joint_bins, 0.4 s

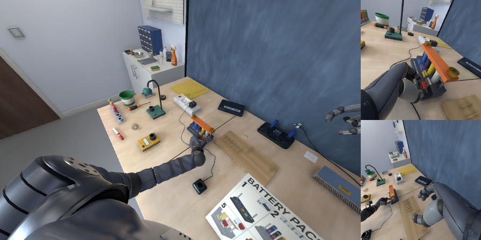R joints 83 57 -70 68 124 -69 0, 614 -290 383, -23 63 -74, 94 35 0, 46, tips 15 16 124, 23 77 126, 6 77 126, -10 40 66, -21 39 59. L joints 13 13 -41 87 -40 -63 141, 596 134 33, 74 -30 -60, -37 -93 0, 7, tips 16 -31 124, 15 -62 124, 7 -45 63, -10 -43 56, -22 -42 51. Torso joints 714. Base. Head 29 46. Camera 117 38 688, 62 33 -71, 48 -88 0

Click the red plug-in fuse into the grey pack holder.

128 128 128 128 128 128 128 121 128 128 128 128 128 128 128 128 128 128 128 128 128 128 128 128 128 128 126 127 129 129 0 128 128 128 128 128 128 128 128 128 128 128 128 128 128 128 128 128 128 128 128 128
